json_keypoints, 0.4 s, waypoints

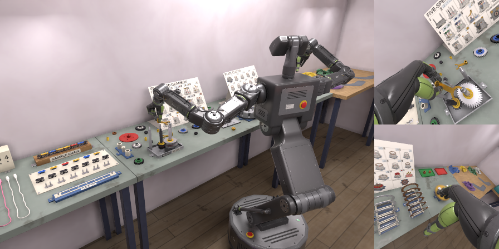R 455 -430 324, 10 15 -98, 86 -51 1, 96, tips 15 -12 123, 21 106 124, 4 106 125, -13 107 122, -28 104 102. L 210 669 185, 2 -4 -100, -98 -19 -2, 9, tips 15 -34 124, 24 -57 125, 6 -59 125, -10 -43 56, -22 -41 51. Base. Camera -1106 957 769, 86 -30 -42, -33 -94 -1
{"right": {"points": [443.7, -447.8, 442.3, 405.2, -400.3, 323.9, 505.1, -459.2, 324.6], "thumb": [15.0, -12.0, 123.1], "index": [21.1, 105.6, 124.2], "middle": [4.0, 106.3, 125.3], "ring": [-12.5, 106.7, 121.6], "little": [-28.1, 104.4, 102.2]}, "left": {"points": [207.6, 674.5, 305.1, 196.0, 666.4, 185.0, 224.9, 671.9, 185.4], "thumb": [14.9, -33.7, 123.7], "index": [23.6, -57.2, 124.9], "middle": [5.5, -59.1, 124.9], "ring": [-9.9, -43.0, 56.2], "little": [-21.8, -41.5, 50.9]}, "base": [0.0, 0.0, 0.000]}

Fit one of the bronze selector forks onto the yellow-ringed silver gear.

{"right": {"points": [443.9, -448.0, 442.3, 405.2, -400.4, 323.9, 505.2, -459.3, 324.4]}, "left": {"points": [218.1, 667.0, 297.9, 211.8, 659.6, 177.9, 231.5, 662.9, 178.3], "thumb": [15.7, -45.9, 119.7], "index": [22.4, -50.8, 122.7], "middle": [6.0, -53.5, 121.8], "ring": [-10.1, -42.4, 55.8], "little": [-21.4, -41.5, 50.9]}, "base": [0.1, 0.1, 0.000]}
